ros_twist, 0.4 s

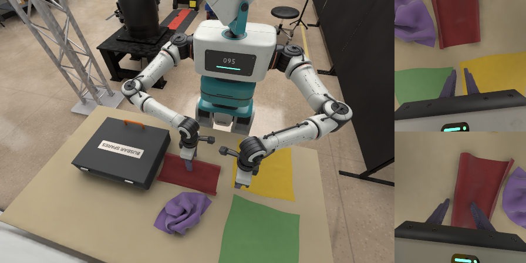R 446 -89 27, -1 0 -100, 100 -1 -1, 67. L 513 132 71, 0 0 -100, -100 2 0, 25. Base. Camera 822 54 780, -58 -17 -79, -26 97 -2

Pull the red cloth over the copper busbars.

right_twist: {linear: {x: -0.001, y: 0.000, z: -0.022}, angular: {x: 0.00, y: 0.00, z: 0.00}}
right_gripper: {position: 0.067}
left_twist: {linear: {x: 0.000, y: 0.000, z: 0.000}, angular: {x: 0.00, y: 0.00, z: 0.00}}
left_gripper: {position: 0.025}
cmd_vel: {linear: {x: 0.000, y: 0.000}, angular: {z: 0.000}}
